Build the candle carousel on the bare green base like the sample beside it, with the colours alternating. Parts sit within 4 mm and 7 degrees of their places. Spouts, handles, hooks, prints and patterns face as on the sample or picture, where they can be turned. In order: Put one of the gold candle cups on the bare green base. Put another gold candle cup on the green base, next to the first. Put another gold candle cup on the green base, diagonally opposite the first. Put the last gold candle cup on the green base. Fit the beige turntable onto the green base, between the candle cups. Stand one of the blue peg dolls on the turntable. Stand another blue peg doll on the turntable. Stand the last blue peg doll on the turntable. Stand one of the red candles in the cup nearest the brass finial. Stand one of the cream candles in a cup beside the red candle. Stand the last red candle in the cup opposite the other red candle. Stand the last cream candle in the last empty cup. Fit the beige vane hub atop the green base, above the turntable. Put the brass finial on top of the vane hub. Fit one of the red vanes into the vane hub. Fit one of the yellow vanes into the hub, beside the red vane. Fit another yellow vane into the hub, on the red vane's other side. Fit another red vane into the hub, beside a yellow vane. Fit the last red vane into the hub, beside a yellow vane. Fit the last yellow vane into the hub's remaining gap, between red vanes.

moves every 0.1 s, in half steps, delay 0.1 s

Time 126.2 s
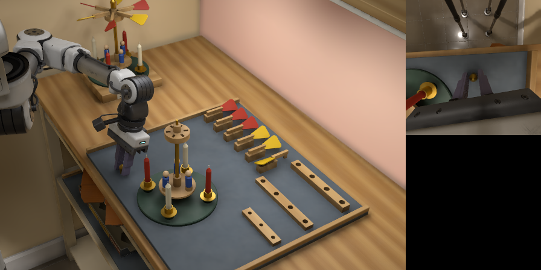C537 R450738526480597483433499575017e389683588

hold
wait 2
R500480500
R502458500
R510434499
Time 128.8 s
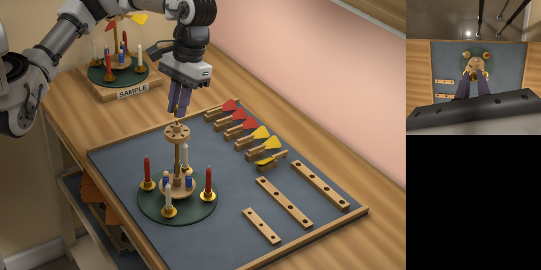C537 R487677505482597481426500568017e434642575

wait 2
R500502500
R500508500498498498500
R500510500
R500510500
R500510500
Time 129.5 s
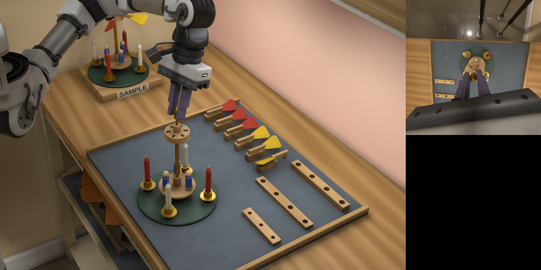C537 R487679505483597480426501567017e433643576

R500512500
R500512500
R502512500
R502510500
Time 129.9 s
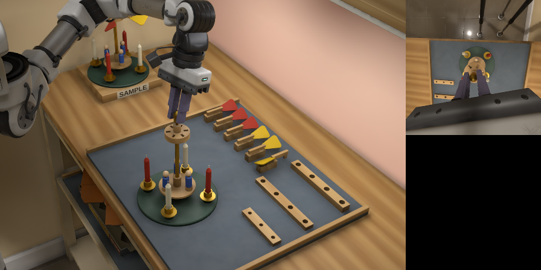C537 R487681505483597480426501567017e433644577

R500510502
R500510502
hold
hold
R502502502
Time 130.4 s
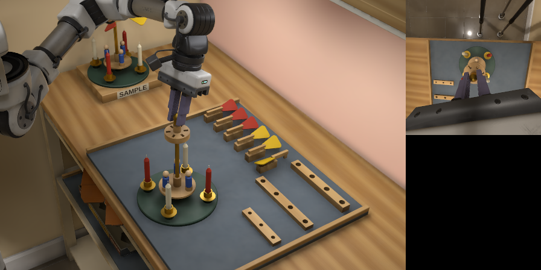C537 R487682505483597480426501567017e433645577

R502500502500500500510
hold
hold
hold
R500496500
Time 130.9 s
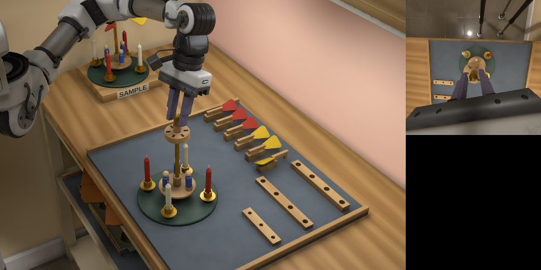C537 R487682505483596480426501567027e433646577

R498482498e498484496
R500468502e497478494
R505462516502502500500e497482494
R513470533502504498500e494492499
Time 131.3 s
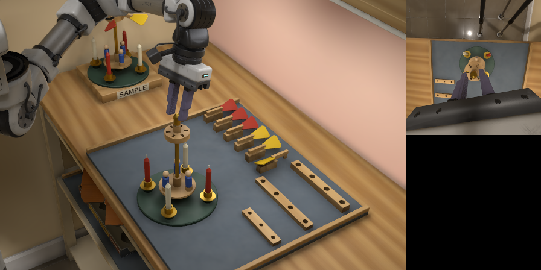C537 R487678506483597480426501567027e433643576

R523506558504506496500e487510509
R531542580505508493497e484528518
R534560587507510493500e484538520
R534560587507510493500e479524516
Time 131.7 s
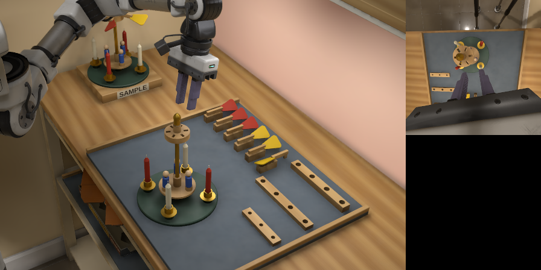C537 R493683522486598485430501572027e429647579

R534560587507508493500e479518514
R534558587507508491500e483524514
R534560587507510491500e487534513
R534560587507510493500e489532511
